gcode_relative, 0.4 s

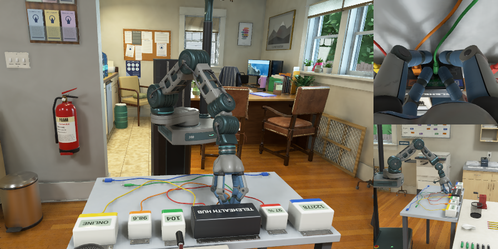R 625 -68 41, 39 -10 -92, 81 52 28, 22, tips 0 -22 157, 21 0 157, 0 19 156, -21 0 157. Base. Camera 1267 -503 509, -89 37 -26, 38 92 3

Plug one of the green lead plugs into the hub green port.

G91 G1 X-9.2 Y2.5 Z-5.2 A2.3 B9.3 C0.1 S16.9
M100 (thumb) 0.0 3.5 1.2
M100 (index) -3.7 0.0 1.1
M100 (middle) 0.0 -2.0 1.7
M100 (ring) 3.4 0.0 0.7
